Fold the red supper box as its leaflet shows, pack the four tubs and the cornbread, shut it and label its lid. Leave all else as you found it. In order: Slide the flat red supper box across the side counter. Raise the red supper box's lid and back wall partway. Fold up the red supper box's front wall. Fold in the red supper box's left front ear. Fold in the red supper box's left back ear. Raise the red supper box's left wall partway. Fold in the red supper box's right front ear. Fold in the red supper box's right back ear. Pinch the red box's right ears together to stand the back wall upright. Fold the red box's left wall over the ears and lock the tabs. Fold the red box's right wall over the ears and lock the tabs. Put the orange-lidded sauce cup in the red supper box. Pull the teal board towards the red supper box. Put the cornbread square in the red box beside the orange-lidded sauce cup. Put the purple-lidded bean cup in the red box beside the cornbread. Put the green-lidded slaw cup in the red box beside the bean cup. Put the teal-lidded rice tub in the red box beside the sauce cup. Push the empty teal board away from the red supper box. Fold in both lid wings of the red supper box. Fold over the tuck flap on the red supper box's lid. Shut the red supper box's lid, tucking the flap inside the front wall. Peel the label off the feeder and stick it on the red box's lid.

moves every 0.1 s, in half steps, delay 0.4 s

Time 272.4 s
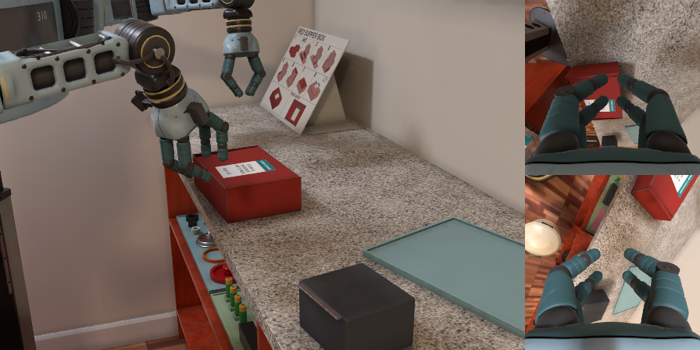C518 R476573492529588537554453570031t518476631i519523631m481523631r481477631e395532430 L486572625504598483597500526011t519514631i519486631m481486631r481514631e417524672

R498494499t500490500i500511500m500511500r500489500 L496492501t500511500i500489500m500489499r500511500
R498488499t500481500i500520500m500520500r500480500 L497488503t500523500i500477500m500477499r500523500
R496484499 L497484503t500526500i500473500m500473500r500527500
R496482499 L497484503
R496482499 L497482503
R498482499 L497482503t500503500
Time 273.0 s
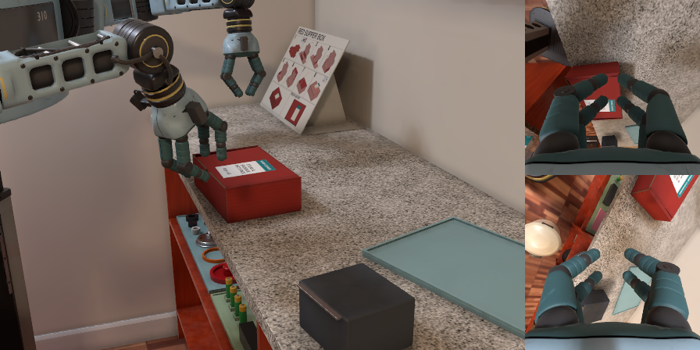C518 R475573492529588537554453570035t518474631i519525631m481525631r481475631e395532430 L486572625504598483597500526016t519517631i519484631m481484631r481516631e417524672

R498484499 L495482505
R498484499 L495482505
R498484499 L497482503
R498482499 L497484503
R498482499 L497484503
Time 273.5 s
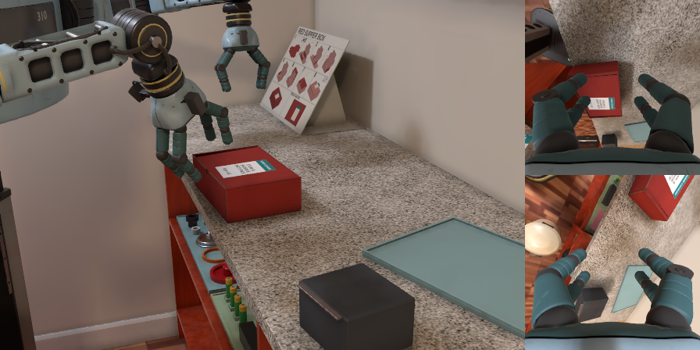C518 R475569492529588537554453570069t518458631i519543631m481542631r481457631e395531430 L485568626505598483597500526068t519542631i519458631m481458631r481542631e417524672

R498484499 L497484503
R496488499
R496494499 L496494501
hold
hold
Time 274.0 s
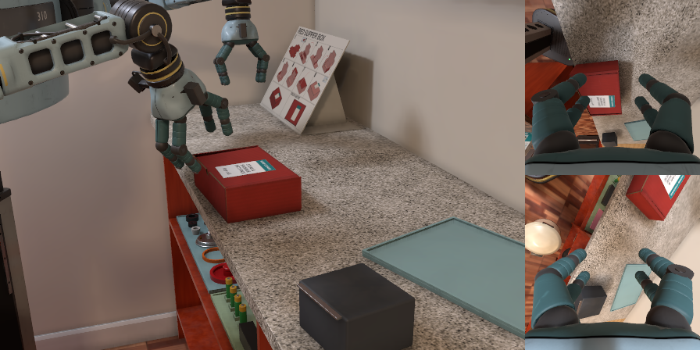C518 R475566492529588537554453570069t518458631i519543631m481542631r481457631e396530430 L485565627504598483597500526069t519543631i519458631m481458631r481542631e416524672

hold
hold
hold
hold
hold
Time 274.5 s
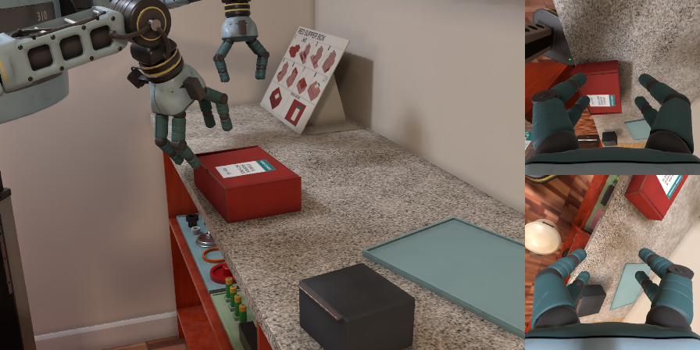C518 R475564492529588537554453570069t518458631i519543631m481542631r481457631e396529430 L485563627505598483597500526069t519543631i519458631m481458631r481542631e416523672

hold
hold
hold
hold
hold
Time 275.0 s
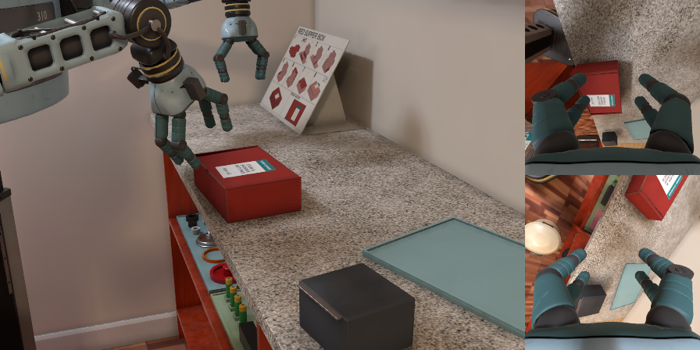C518 R475564492529588537554453570069t518458631i519543631m481542631r481457631e396529430 L485563627504598483597500526069t519543631i519458631m481458631r481542631e416523673

done
